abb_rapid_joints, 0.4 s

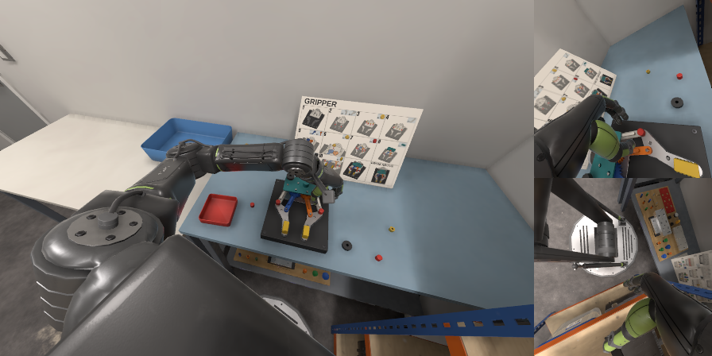R joints -63 8 -1 140 1 -80 -43, 1 -251 756, -43 -49 -76, 48 59 -65, 96, tips 15 -12 123, 21 106 124, 4 106 125, -13 107 122, -28 104 102. L joints 58 40 -65 121 49 -74 37, 441 68 967, 1 -1 -100, -81 58 -1, 37, tips 15 -21 124, 24 -73 125, 6 -73 126, -10 -40 66, -21 -39 59. Torso joints 459. Base. Head 33 49. Camera 85 43 1425, 55 36 -76, 55 -84 0
T_ROB_R: MoveAbsJ [-63.3,7.6,-1.4,140.2,0.5,-80.2,-42.8], vmax, fine, tool0;
T_ROB_R: g_MoveTo 96.0;
T_ROB_R: Set_thumb [15.0,-12.0,123.1];
T_ROB_R: Set_index [21.1,105.6,124.2];
T_ROB_R: Set_middle [4.0,106.3,125.3];
T_ROB_R: Set_ring [-12.5,106.7,121.6];
T_ROB_R: Set_little [-28.1,104.4,102.2];
T_ROB_L: MoveAbsJ [58.5,40.1,-64.6,120.6,48.9,-74.2,37.2], vmax, fine, tool0;
T_ROB_L: g_MoveTo 37.2;
T_ROB_L: Set_thumb [15.1,-20.7,123.9];
T_ROB_L: Set_index [23.8,-72.6,125.3];
T_ROB_L: Set_middle [6.1,-73.1,125.8];
T_ROB_L: Set_ring [-9.7,-40.0,66.4];
T_ROB_L: Set_little [-21.5,-39.1,59.2];
Set_torso [459.2];
Set_base [0.0,0.0,0.0];
Set_head [33.1,49.1];

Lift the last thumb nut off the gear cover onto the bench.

T_ROB_L: MoveAbsJ [57.0,52.3,-60.0,115.0,60.2,-65.1,22.1], vmax, fine, tool0;
T_ROB_L: g_MoveTo 36.9;
T_ROB_L: Set_thumb [15.3,-20.4,123.9];
T_ROB_L: Set_index [23.6,-71.8,124.8];
T_ROB_L: Set_middle [6.1,-73.1,125.9];
T_ROB_L: Set_ring [-9.7,-40.1,66.5];
T_ROB_L: Set_little [-21.2,-39.2,58.5];
